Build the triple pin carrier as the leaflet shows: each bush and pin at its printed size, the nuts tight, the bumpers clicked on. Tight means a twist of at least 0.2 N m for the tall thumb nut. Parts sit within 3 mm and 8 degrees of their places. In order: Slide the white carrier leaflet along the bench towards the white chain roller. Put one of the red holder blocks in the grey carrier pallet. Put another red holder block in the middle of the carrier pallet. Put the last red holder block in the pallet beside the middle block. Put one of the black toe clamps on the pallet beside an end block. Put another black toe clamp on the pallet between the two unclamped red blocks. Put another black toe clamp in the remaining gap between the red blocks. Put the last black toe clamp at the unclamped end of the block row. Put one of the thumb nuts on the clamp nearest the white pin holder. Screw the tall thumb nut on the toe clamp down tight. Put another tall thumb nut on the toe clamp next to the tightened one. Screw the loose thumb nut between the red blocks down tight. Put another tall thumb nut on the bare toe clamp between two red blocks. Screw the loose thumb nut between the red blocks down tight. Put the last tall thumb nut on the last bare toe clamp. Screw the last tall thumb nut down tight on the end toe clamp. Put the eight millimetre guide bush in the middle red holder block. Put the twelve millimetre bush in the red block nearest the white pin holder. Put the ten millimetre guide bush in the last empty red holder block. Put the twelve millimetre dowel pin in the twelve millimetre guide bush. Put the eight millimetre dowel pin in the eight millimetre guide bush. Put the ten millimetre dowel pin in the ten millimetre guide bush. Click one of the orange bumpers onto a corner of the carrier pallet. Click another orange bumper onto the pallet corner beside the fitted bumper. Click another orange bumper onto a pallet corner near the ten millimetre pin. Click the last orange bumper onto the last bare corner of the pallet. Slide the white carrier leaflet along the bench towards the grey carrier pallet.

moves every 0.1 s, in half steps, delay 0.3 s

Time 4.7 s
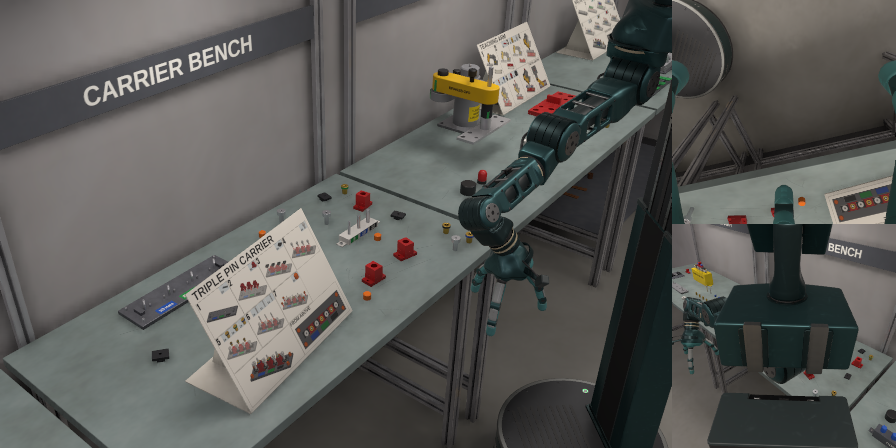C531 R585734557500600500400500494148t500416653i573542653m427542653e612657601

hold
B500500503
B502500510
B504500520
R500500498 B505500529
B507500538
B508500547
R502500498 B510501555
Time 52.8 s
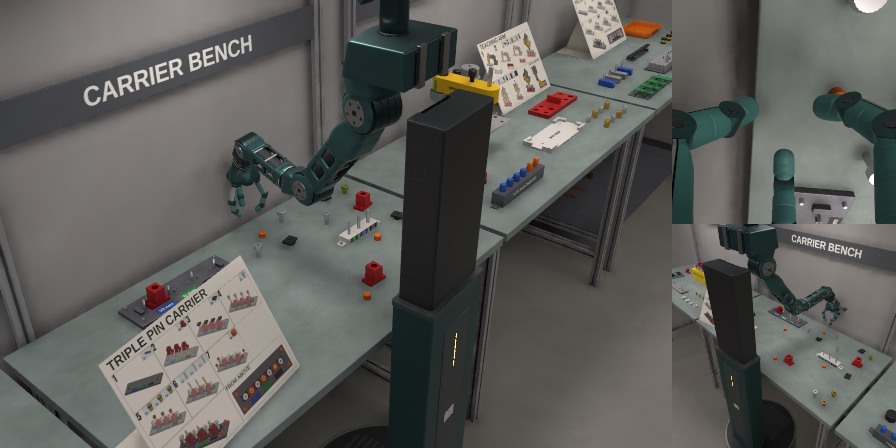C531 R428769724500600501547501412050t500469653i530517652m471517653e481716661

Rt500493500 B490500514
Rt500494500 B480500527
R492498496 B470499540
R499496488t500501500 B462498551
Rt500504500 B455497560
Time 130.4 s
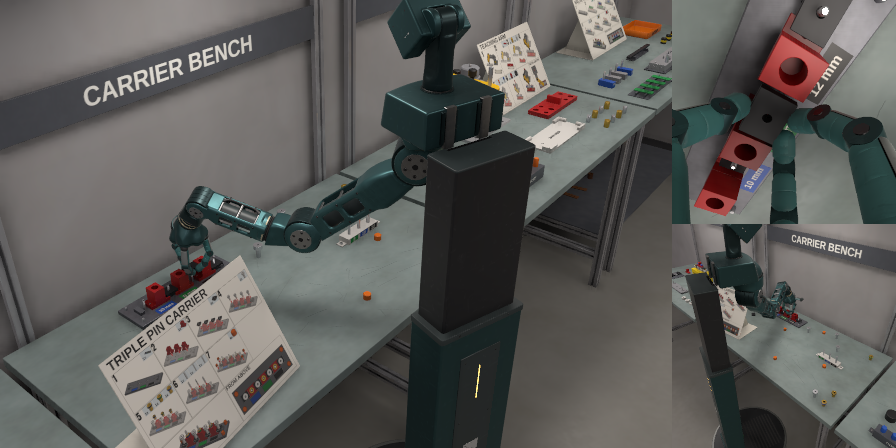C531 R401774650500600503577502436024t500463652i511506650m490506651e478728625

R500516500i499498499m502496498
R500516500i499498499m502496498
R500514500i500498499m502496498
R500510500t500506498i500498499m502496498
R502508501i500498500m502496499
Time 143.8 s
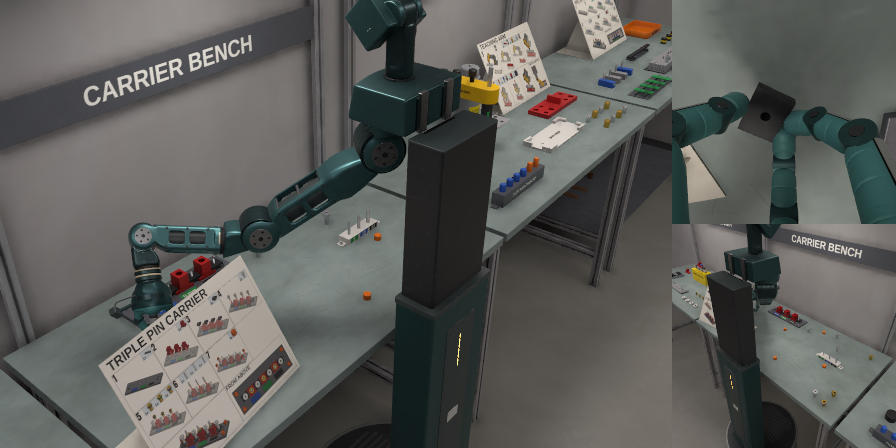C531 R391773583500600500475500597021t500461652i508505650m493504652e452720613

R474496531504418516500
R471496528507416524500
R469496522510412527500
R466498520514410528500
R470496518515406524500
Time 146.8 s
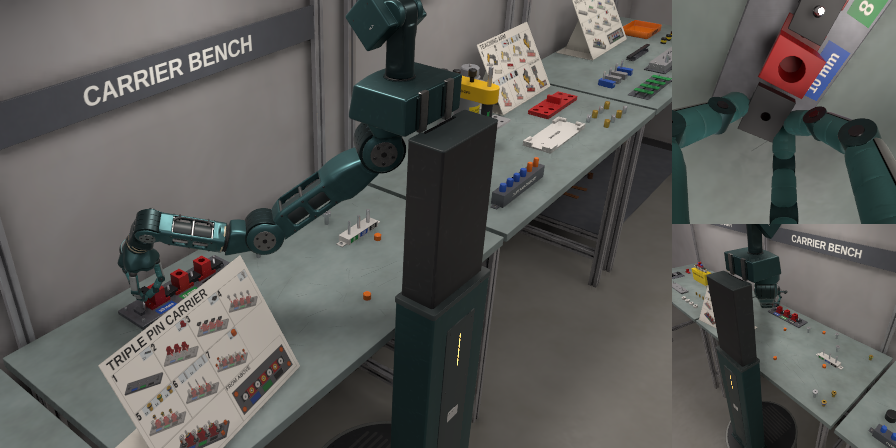C531 R376772619500600502575501434021t500461652i508504650m493504652e454723616

R501512501m505495496
R500514500m505495496
R500516500m505495497
R500514500m505495497
R501512501m505495497
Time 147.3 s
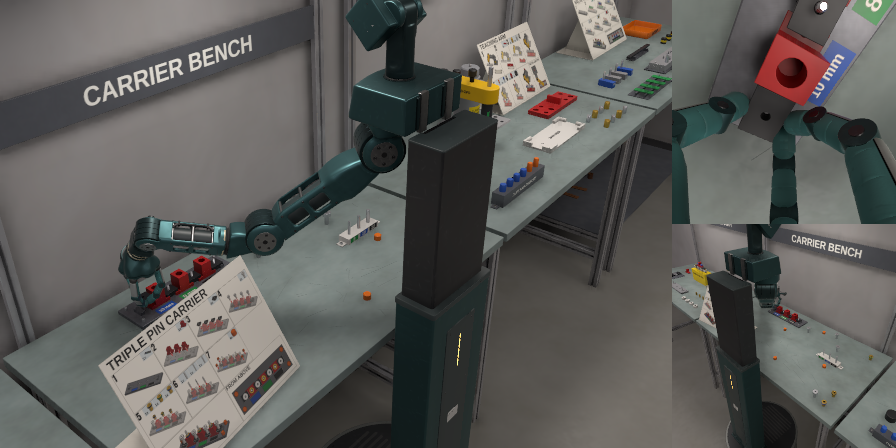C531 R376776619499600503575502433020t500461653i508504650m493504652e454724616

R500510500m505495497
R500506500m505495497
Rm505495497
Rm505495497
Rm505495497
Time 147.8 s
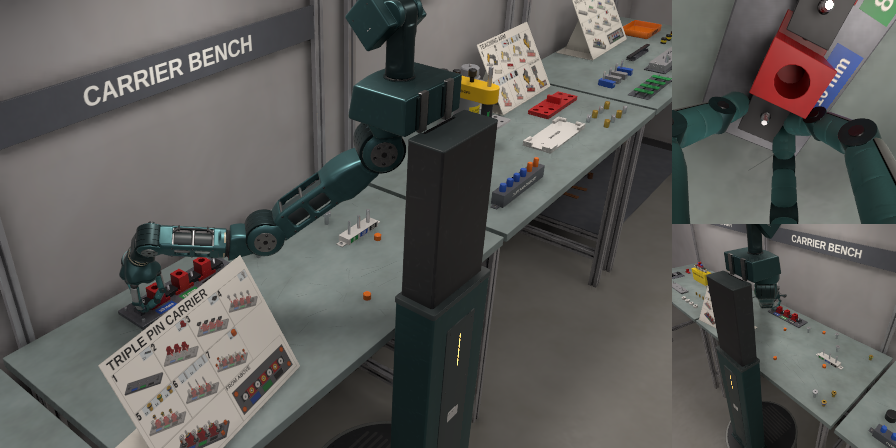C531 R376780619500600503575502433021t500461653i508504650m493504652e454724616

Rt500505498m504496497
Rt500502500i499500500m501499499
Rt500499500i501500500m499500500
Rt500499500i501501500m499501500
Rt500498500i502501500m498501500
Rt500498500i503502500m498501500
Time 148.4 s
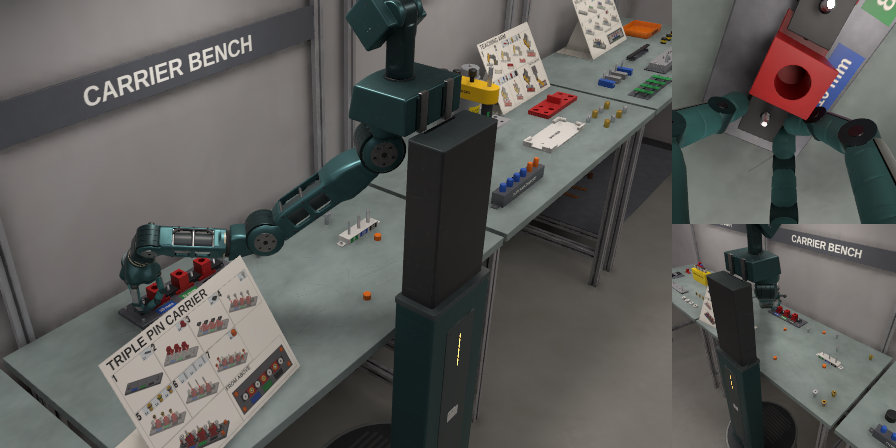C531 R376780619499600503575502433021t500461653i508505650m493504652e454724616

Rt500495500i507504501m494504500
Rt500490500i518510502m485509500
Rt500490500i522513502m479512500
Rt500495499m480511500
Rt500501499i510506500
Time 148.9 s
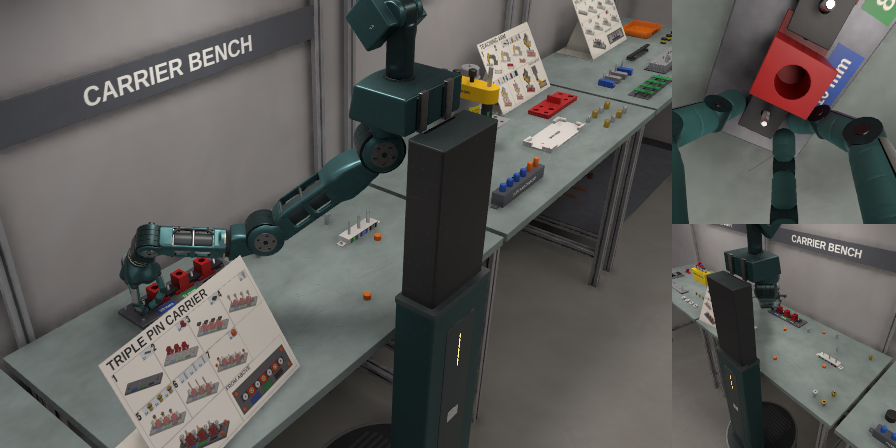C531 R376780619499600503575502433029t500457653i511507650m489506652e454724616

Rt500503500
Rt500504500i502501500m495503500
Rt500504500m496502500
Rt500505500
Rt500505500m500500501
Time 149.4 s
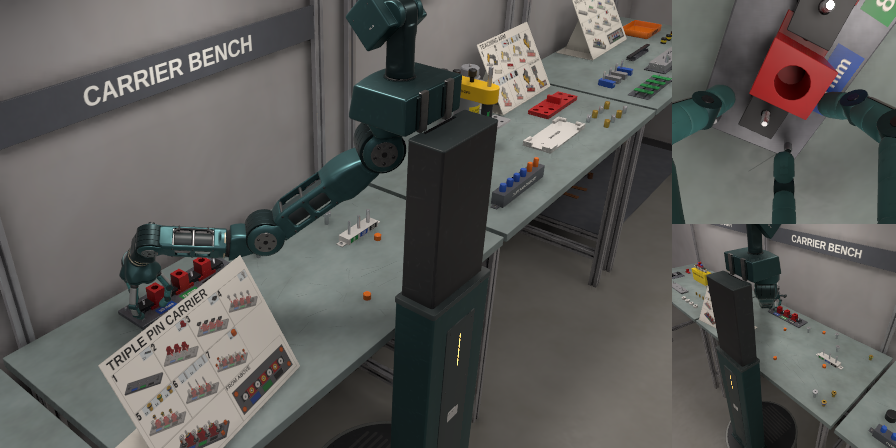C531 R376780619499600503575502433067t500451652i533519652m468519652e454724616

Rt500505500m501499500
Rt500504500
hold
hold
hold
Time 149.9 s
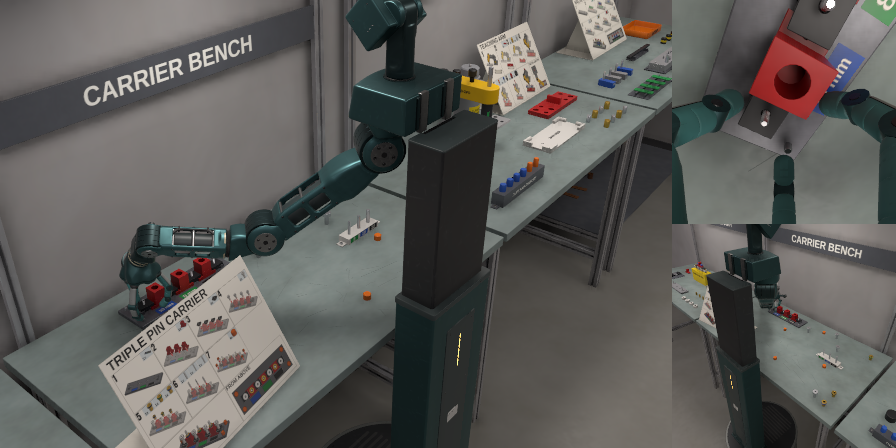C531 R376780619499600503575502433065t500458652i534520652m465520653e454724616

R500480500496500499500t500505500i496497500m504497500
R500458500493500499500t500511500i491495500m509495500
R500446500t500502500i497498500m503498500
R501448501t500505498i493496498m507496498
R500466500t500504500i497498500m502499500
R500486500t500504501m503498501
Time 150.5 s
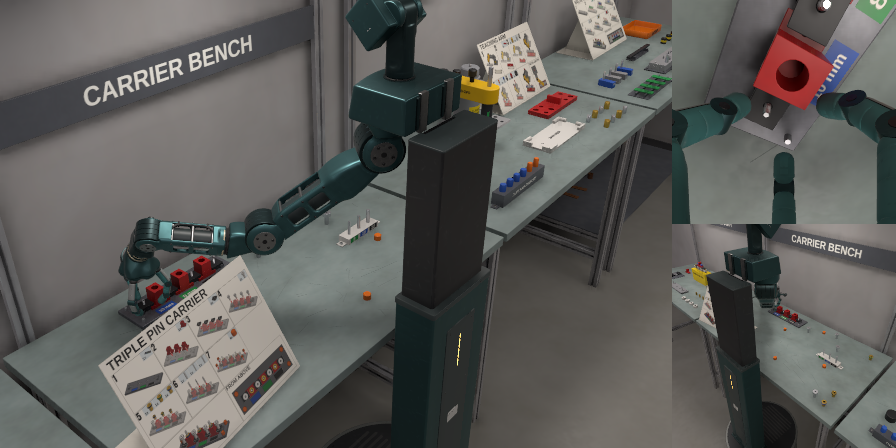C531 R376774619500600500575500433050t500467652i529517652m471517652e454724617

Rt500503501i499499501m502499501
Rt500502499i497498499m503498499
Rt500506498i492495497m508496497
Rt500501500i500500501m500500501
Rt500499501m498501501
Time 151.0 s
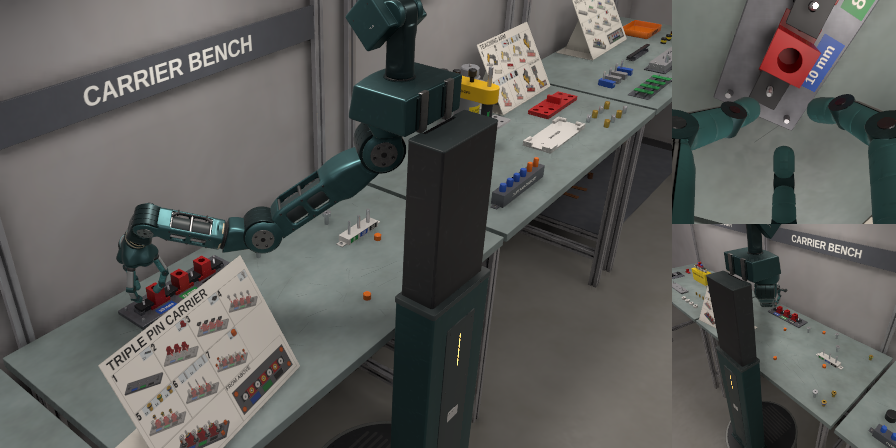C531 R376768619500600500575500433042t500470653i525515652m474515652e453723617

R500492500e500490500
R500476500i502501500e500474500
R500460500e500460500
R500450500e497454500
R501446501e497454500
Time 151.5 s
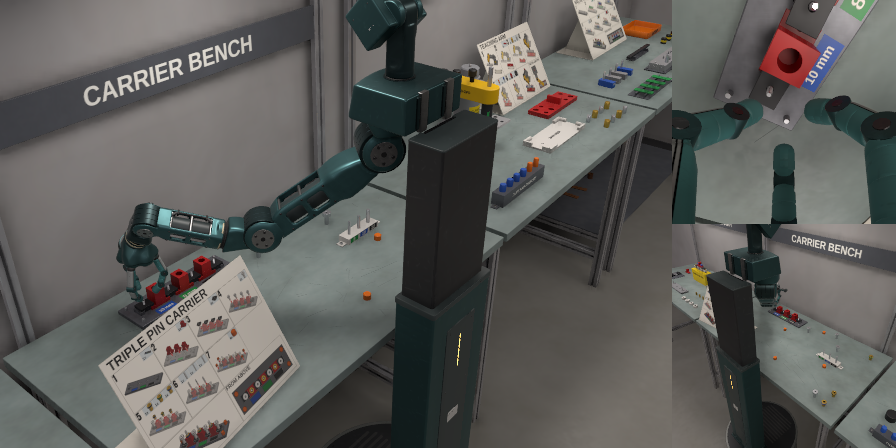C531 R376766619500600500575500433039t500472652i524514653m476514652e453720617

R501452501e500456500
R500456500e500456500
R500460500e500458500
R500472500e500460500
R500488500
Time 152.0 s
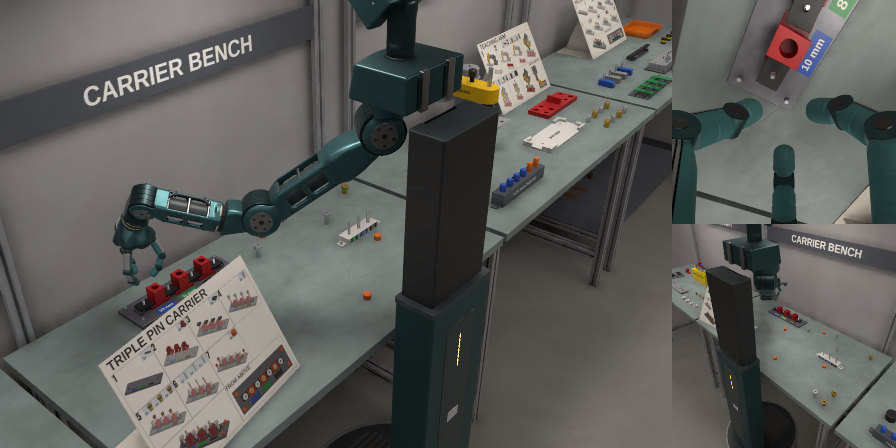C531 R376754619500600500575500433040t500472652i525514652m475514652e453710617

hold
hold
R500498500
hold
R503500503
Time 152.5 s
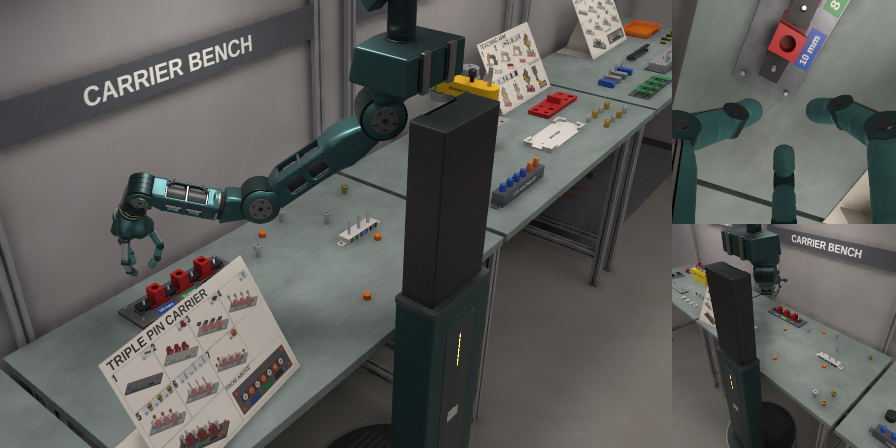C531 R376748619500600500575500433040t500472652i525514652m475514652e453702617

R514500514500504500500
R528500531500506500500
R548498554500510500500
R566500575500516500500
R577500587499520499500
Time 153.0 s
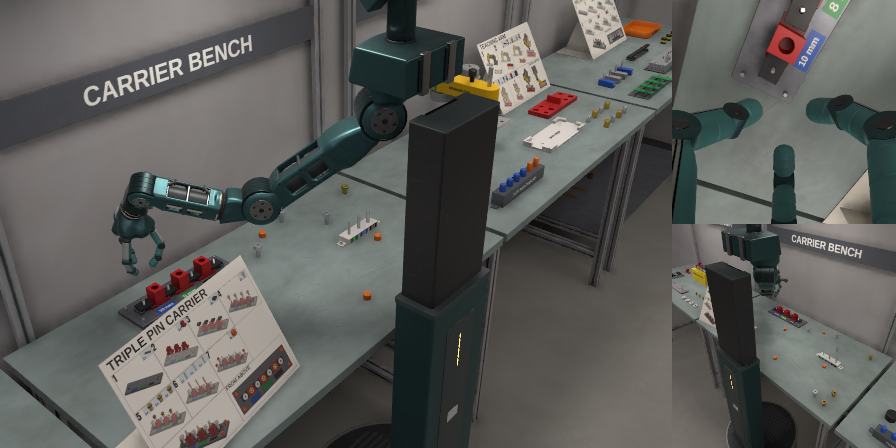C531 R377748620500600500574500433040t500472652i525514652m475514652e454704617

R584500591500522497500
R586500593501522499500
R587500591501524499500
R587500591500526497500
R588500593500528497500
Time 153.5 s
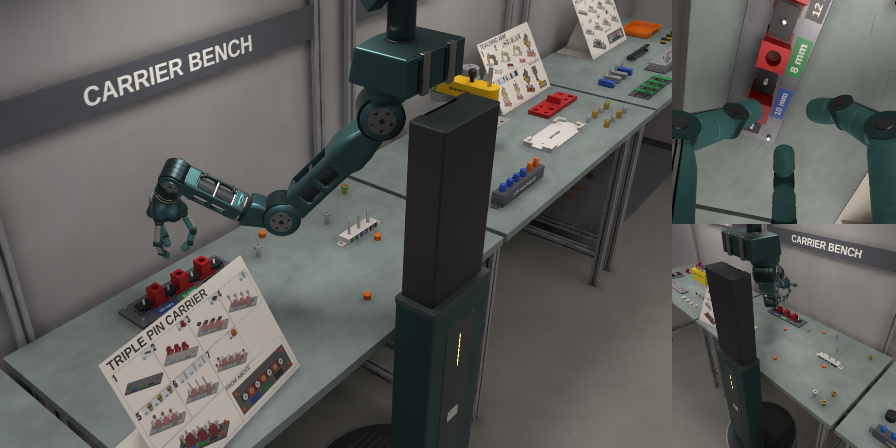C531 R395748640500600499563500422040t500472652i525514652m475514652e466718627

R588500593501530499500
R587500591501530499500
R587500591500532497500
R588502590500534497500
R588502590501534499500
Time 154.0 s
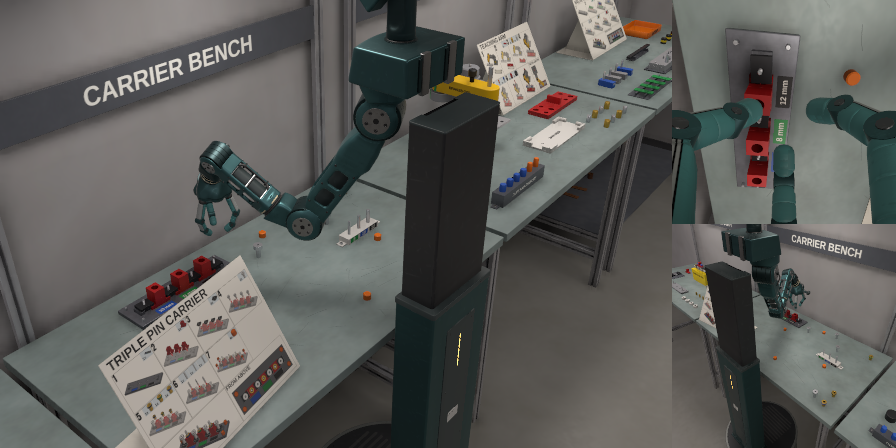C531 R419748666499600500541500409040t500472652i525514652m475514652e480727637

R588500590501534499500
R590498588501536499500
R591500587501536499500
R590502588501536499500
R590504588501536499500
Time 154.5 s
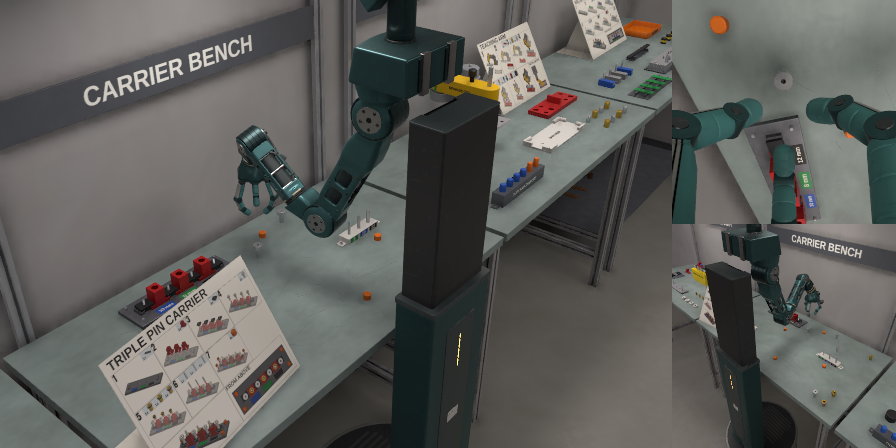C531 R446748693500600500507500400040t500472652i525514652m475514652e492730648

R590518586501534499500
R590540586501534499500
R586566581501532499500
R577584573501526499500
R558582553501520499500
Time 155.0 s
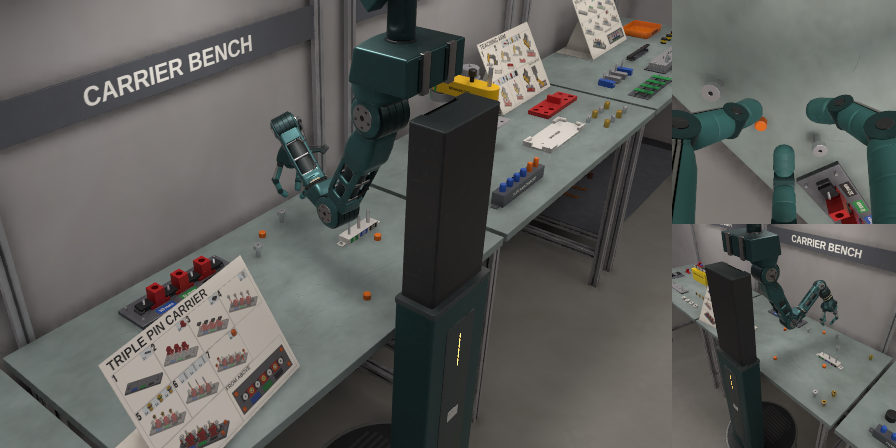C531 R469750715500600499476499403040t500472652i525514652m475514652e499730656

R537568534503512500500
R515544516503506500500
R503520503
R497506500
hold
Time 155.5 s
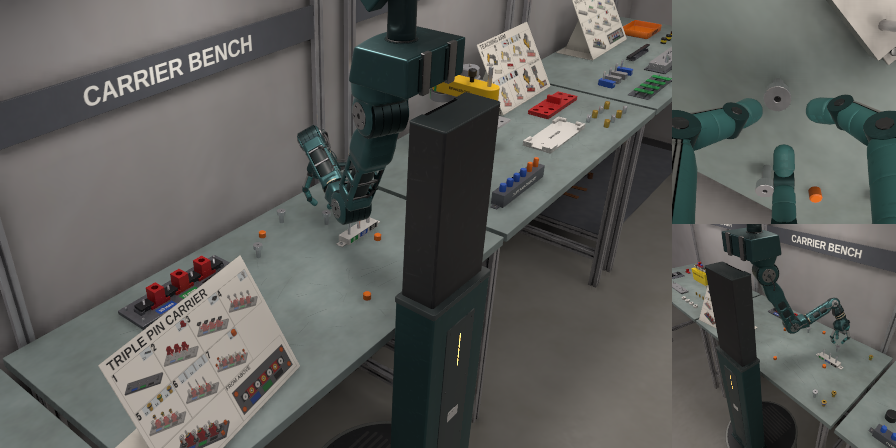C531 R488769732500600499455499411040t500472652i525514652m475514652e507731659

hold
hold
R501510504
R501520504t500503500i498499500m502499500
R500526503t500505500i496498500m504498500
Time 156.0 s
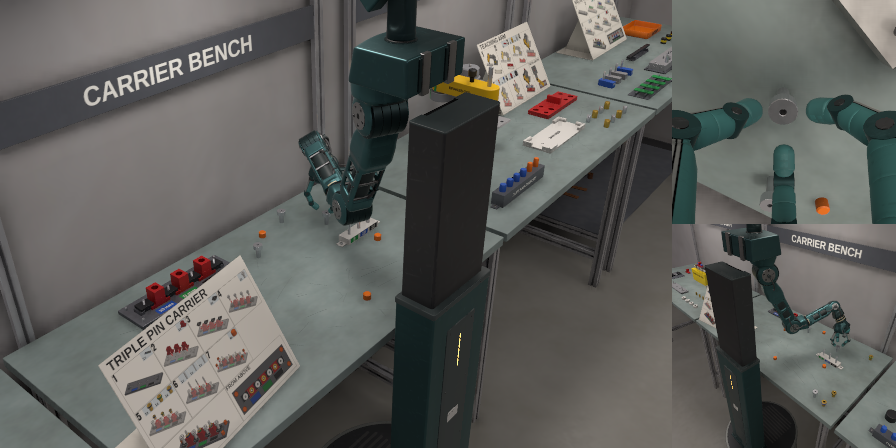C531 R488772733500600500454500411040t500472652i525514652m475514652e507731659

R500526503t500505500
R501516501t500505500i496498500m504498500
R500506500t500505500i496498500m504498500
Rt500505500i496498500m504498500
Rt500505500i496498500m504498500
